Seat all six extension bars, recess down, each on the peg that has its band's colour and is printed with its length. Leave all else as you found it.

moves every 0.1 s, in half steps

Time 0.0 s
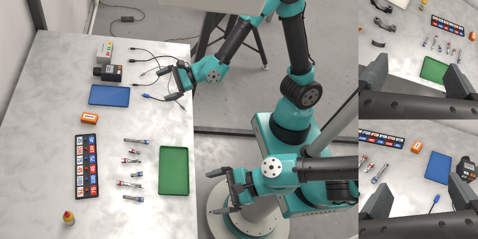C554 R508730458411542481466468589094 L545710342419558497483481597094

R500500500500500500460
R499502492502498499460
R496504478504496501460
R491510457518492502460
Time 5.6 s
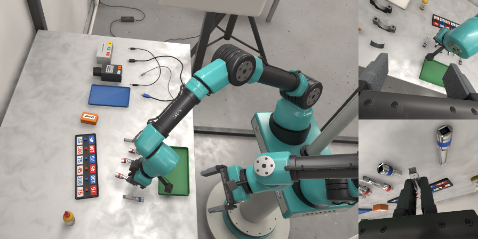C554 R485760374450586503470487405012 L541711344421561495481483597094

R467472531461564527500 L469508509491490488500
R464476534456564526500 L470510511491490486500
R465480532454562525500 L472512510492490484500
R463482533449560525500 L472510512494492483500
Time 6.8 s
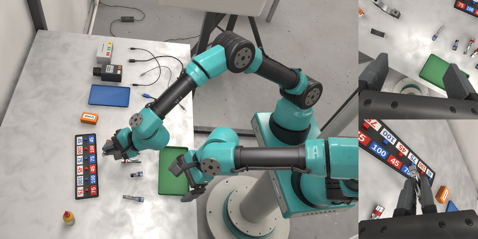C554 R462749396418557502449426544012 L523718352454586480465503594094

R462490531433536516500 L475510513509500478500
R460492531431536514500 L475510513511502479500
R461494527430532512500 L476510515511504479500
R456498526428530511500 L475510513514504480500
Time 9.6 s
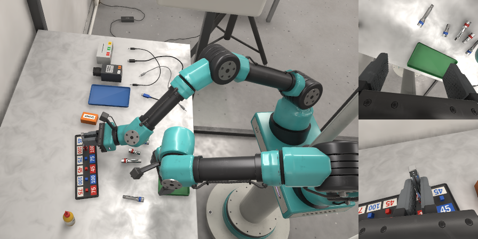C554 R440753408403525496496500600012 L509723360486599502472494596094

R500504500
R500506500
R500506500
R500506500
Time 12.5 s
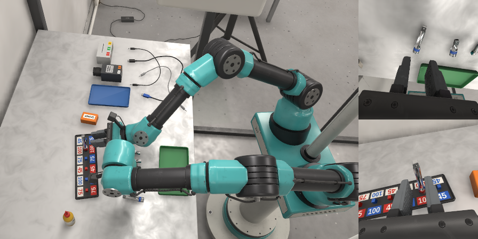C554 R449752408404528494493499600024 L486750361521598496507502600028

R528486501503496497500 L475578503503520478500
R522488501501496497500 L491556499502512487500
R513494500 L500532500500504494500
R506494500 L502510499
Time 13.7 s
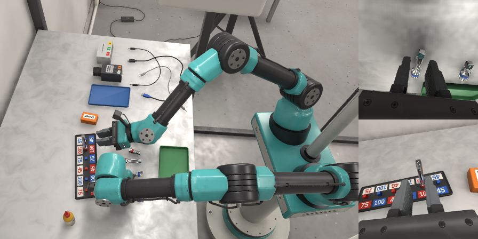C554 R453750408405529492491498600024 L486768361529595496514500599028

L503518501
L500512500
L500506500
hold
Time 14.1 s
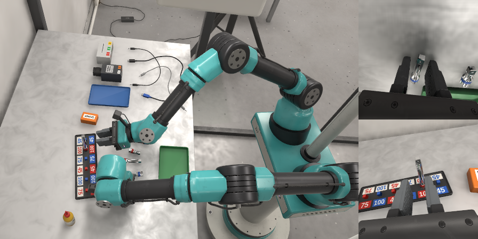C554 R453750408405529492491498600024 L486770361529596496514500599028

hold
L500500500500500500472
hold
hold
hold
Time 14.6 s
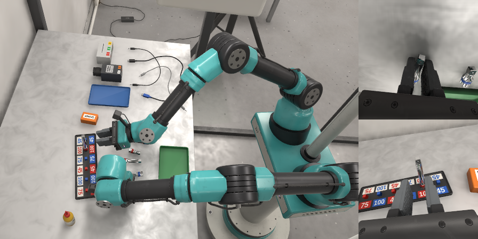C554 R453750408405529492491498600024 L486770361529596496514500599012

hold
hold
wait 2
R500498506502498499500
R504494516506496498500
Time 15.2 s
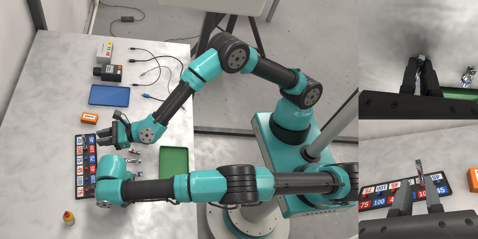C554 R453750408405530491490497599024 L486770361529596496514500599011

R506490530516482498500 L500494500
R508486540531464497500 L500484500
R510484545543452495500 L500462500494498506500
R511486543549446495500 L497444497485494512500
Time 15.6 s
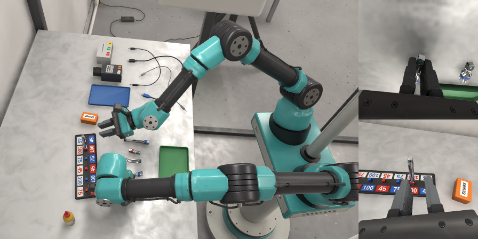C554 R455747416410535476467477592024 L486767361528596494514502599011

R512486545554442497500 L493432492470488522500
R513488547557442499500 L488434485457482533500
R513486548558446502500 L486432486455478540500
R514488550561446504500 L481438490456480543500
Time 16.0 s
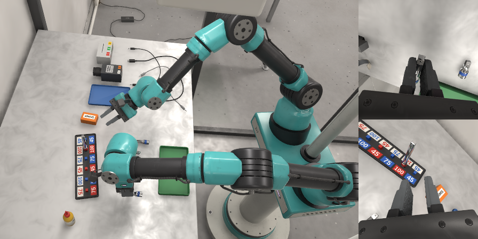C554 R457745426424551459435445552024 L484752358508595469497531595011

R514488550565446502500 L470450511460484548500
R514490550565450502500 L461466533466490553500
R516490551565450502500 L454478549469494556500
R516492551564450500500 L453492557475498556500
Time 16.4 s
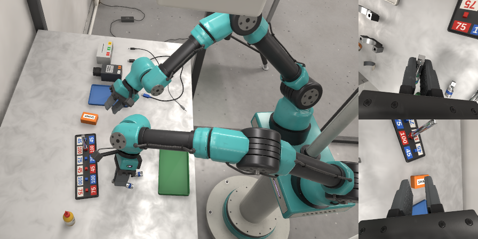C554 R461742438440570462427432491024 L476744364477580445472549583011

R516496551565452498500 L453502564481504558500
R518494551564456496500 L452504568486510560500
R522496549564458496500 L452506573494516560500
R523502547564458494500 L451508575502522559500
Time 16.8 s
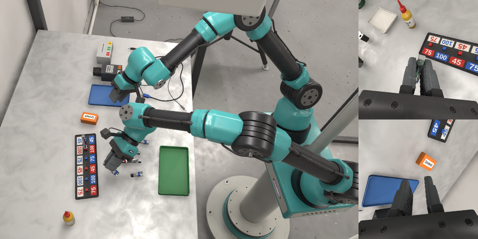C554 R465741448451585479436449442024 L467744376447559440457543580011

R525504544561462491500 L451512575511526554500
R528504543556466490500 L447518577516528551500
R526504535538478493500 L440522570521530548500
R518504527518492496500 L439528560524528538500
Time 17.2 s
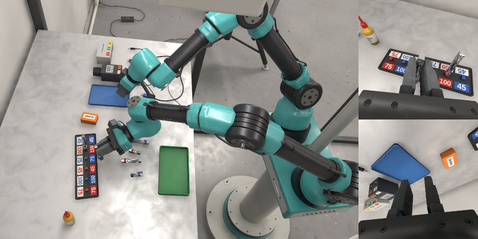C554 R471742457459591506455486412024 L455747392417536457461518590011

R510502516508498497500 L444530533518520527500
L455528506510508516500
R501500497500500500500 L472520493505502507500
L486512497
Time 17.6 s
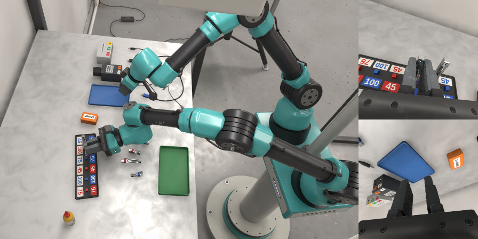C554 R473742460461591510457491410024 L444752398407524471470501595011

hold
L497502499
hold
hold
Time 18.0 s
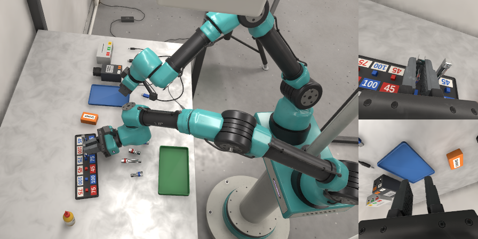C554 R473742460461591510457491410024 L443753398407524471470500595011

L499504498501498502500
L498508494
L496510495
L496508495500498500500
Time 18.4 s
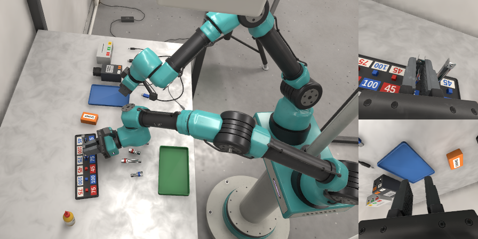C554 R473742460461591510457491410024 L442754397407523470469500595011

L499508496
L499506498
L500506500
L500506500
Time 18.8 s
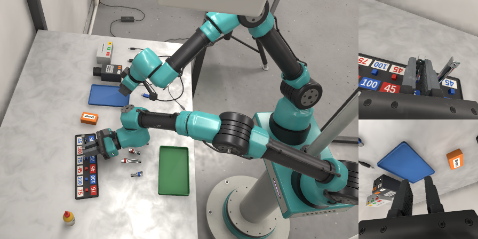C554 R473742460461591510457491410024 L442756396408523470469500595011

L500506500
L500506500
hold
hold
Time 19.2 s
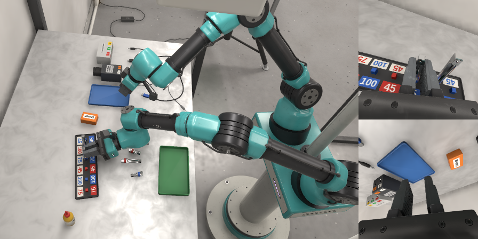C554 R473742460461591510457491410024 L442757396408523470469500595011

hold
L500504500
L500510500
L500512500
L500508500
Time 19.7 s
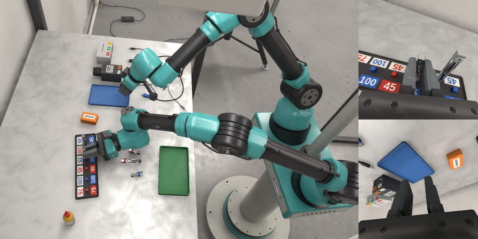C554 R473742460461591510457491410024 L442759396408523470469500595011

L500504500
hold
hold
L500504500500500500513
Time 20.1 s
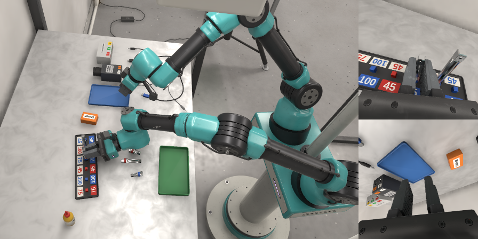C554 R473742460461591510457491410024 L442759396408523469469500595012

hold
hold
hold
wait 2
R500500500500500500507 L507496502
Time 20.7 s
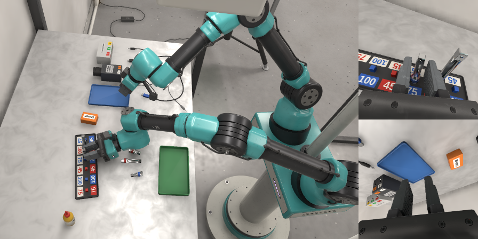C554 R473742460461591510457491410024 L442759396408523470469500595024

L516490503
L533478503502502495500
R499502498 L552466496507504489500
R503502486500498500500 L563454475514500486500
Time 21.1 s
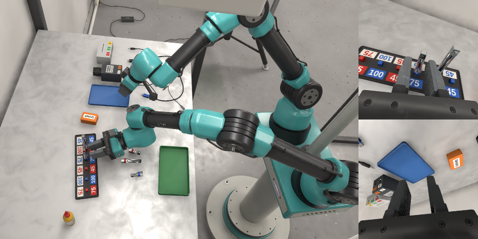C554 R473742460461591510457491410031 L448756397408526471470499595024

R506506470501494497500 L568450452524496483506
R513510442503490497500 L565448438528494483500
R518514419502486495500 L564450435529492485500
R520516403502484495500 L562448431531490487500
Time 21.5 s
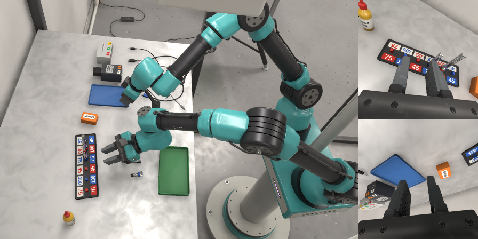C554 R475745448462592508463493407031 L464744384413542475465484592030

R520518401502484495500 L561448433533488490500
R523518398502484495500 L562448431531488493500
R522518401503486497500 L561448433531488493500
R521520399503486497500 L558450432530486495500
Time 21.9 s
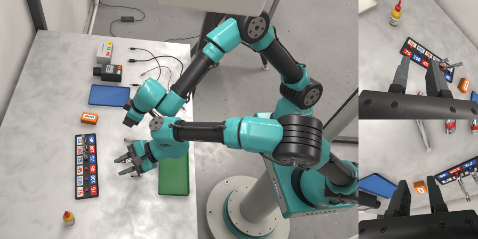C554 R480748425464593506474497403031 L478732369418553479456465583030

R518526404502486495500 L553454440526488497500
R511538426502490495500 L539466456516492498500
R508550450502494495500 L523478470508494499500
R501544474501496496500 L510490486
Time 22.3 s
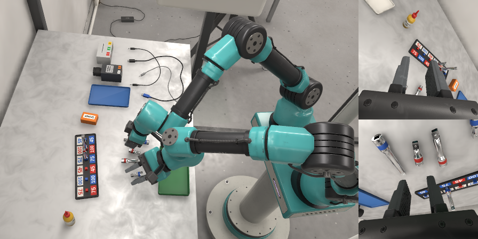C554 R483757409468594506482500402031 L486725359420557481450455574030

R497526492501498497500 L503496497500500500500
L500500500
R500502500
L500500500
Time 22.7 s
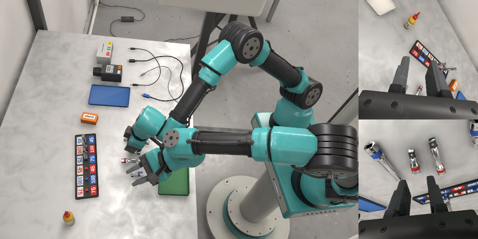C554 R482760408469595506483500402031 L487724359420557481450455574030

hold
R500502500
R499512503
R498524505
R497536503
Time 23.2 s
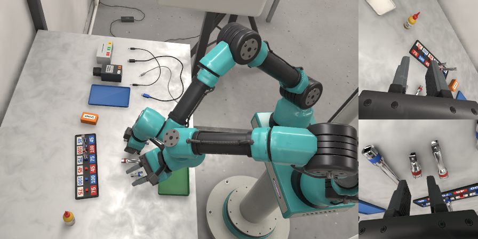C554 R482763408469595506483501402031 L487724359420557481450455574030

R496540501498502501500
R495532504
R497522503500500500500
R498510501
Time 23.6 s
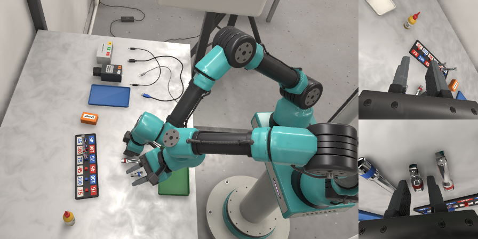C554 R481770409469595506482500402031 L487724359420557481450455574030

R499504498
hold
R500500500500500500470
hold
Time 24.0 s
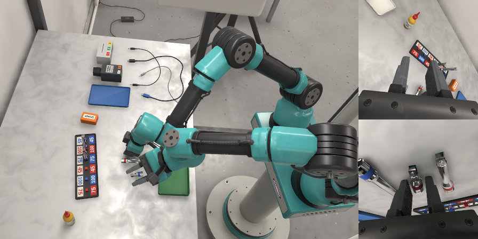C554 R481770409469595506482500402021 L487724359420557481450455574030

hold
hold
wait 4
R500494500
R500486500499502498500
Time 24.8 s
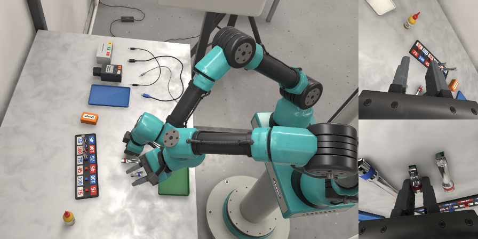C554 R481770409469595506482500402017 L487724359420557481450455574030

R500472500494512496500
R500460500486526490500
R499456498477540483500
R498462494470548475500
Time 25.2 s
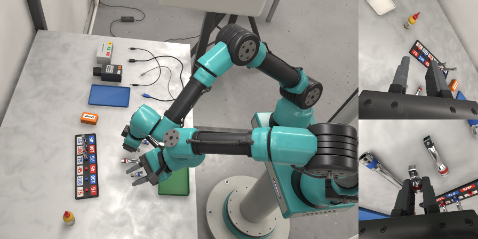C554 R481762409476597500464492407017 L487724359420557481450455574030

R493464492462548471500
R490464489458546471500 L499500503
R487468488455542469500 L497500510500502500500
R484470486453538470500 L496500523500504500500
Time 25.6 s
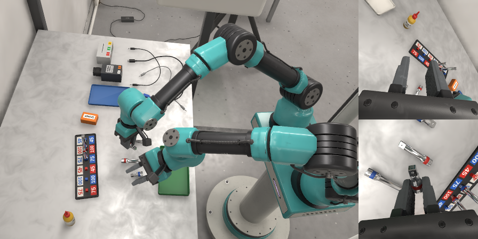C554 R479754406494596474431477431017 L487724360420557481451455575030

R483472487453534470500 L492500554501508502500
R483470487452530473500 L489500581499512503500
R481470488450526473500 L484500597499514503500
R481470488448524474500 L484498604499514503500
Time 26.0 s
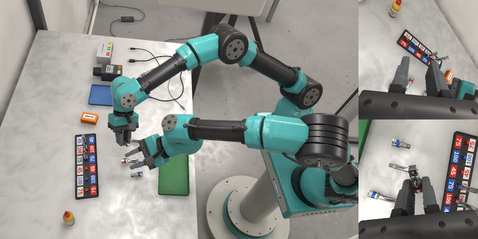C554 R476748403502584446415473455017 L485724373418556486456455578030

R481472488449520476500 L484500604499514503500
R481472490454516478500 L486500590499512503500
R481476494466512487500 L490500565499508503500
R486482497482506496500 L495498534501504502500
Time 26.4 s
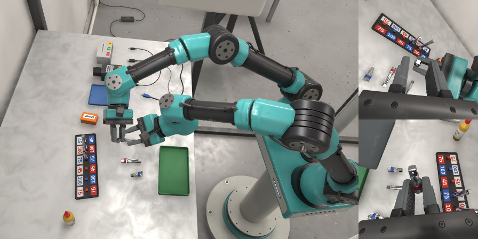C554 R471741400505557418405476478017 L481724395416554494465455582030

R493492498491502499500 L498498513
L499502504500502500500
hold
hold
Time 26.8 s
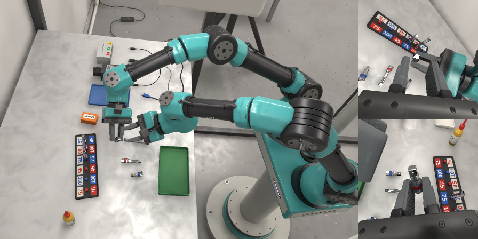C554 R470740400504554416405476480017 L481724397416554495466455583030

L489506498
L475514496
L464522494
L459524493500502500500
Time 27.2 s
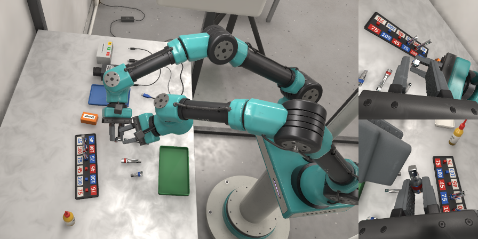C554 R470740400504554416405476480017 L476727396416554495466455583030

L467522497
L478512499
L487506498
L493502498
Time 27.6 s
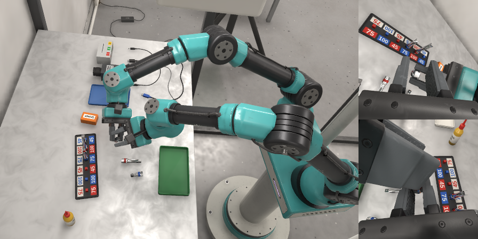C554 R470740400504554416405476480017 L471730395416554496467455583030

hold
hold
L500500500500500500470
hold
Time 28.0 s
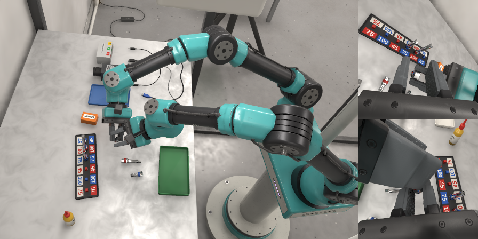C554 R470740400504554416405476480017 L471730395416554496467455583026

hold
hold
hold
hold
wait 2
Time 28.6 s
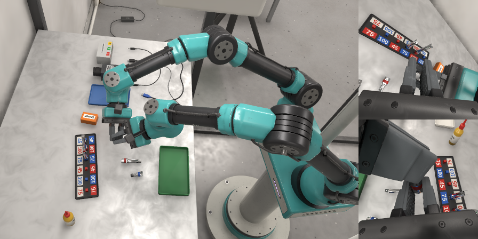C554 R470740400504554416405476480017 L471730395416554496467455583011

R500500500500500500514
hold
hold
hold
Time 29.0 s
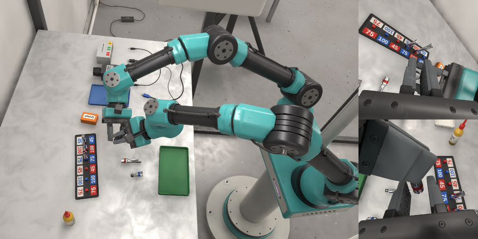C554 R470740400504554416405476480031 L471730395416554496467455583011

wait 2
R499498504
R500492511
R498484524
R496478537500502500500
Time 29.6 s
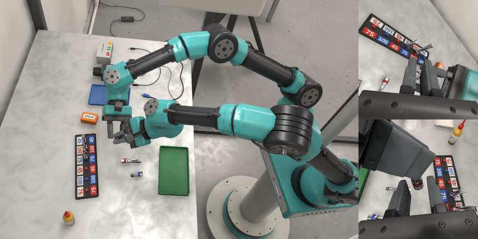C554 R470738403504554416405476480031 L471730395416554496467455583011

R494470555500506500500 L496504499
R495466568499510503500 L488510496496498499500
R492470571499512503500 L473526489487496494500
R490478567500512500500 L455540482479494489500
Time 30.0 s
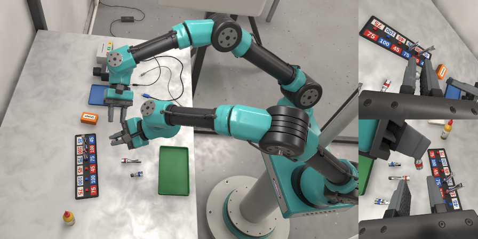C554 R469732416498553415404474487031 L468733394417555492465459584011

R493484551500508500500 L438554476470494481500
R496492531500504500500 L430560472465496474500
R497496514500502500500 L425566470468500471500
L424566472472504470500
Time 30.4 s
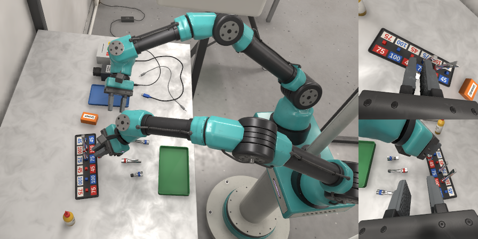C554 R468729424494553416404474491031 L453746389429566475457488590011

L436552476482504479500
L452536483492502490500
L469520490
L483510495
